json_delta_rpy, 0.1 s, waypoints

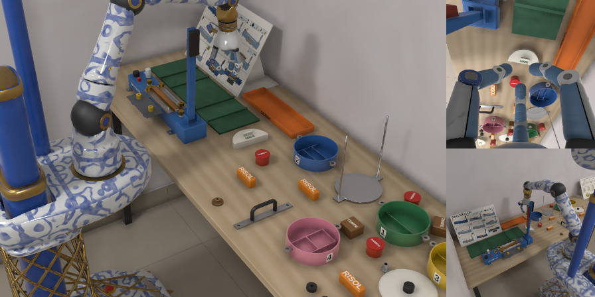R 559 82 259, 4 3 -100, 93 -36 3, 30, tips 0 -23 147, 20 11 147, -20 12 147. Base. Camera -398 -1483 1245, 42 70 -58, 86 -51 0

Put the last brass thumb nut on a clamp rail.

{"arm": {"position": {"x": 19.6, "y": -69.5, "z": 15.1}, "rotation": {"roll": -0.1, "pitch": 0.2, "yaw": 8.7}, "thumb": {"thumb_x": 0.0, "thumb_y": 0.3, "thumb_z": 0.0}, "index": {"index_x": -0.7, "index_y": -0.4, "index_z": 0.1}, "middle": {"middle_x": -0.1, "middle_y": 0.1, "middle_z": 0.0}}, "base": {"forward": 0.0, "left": 0.5, "turn_left": 0.0}}
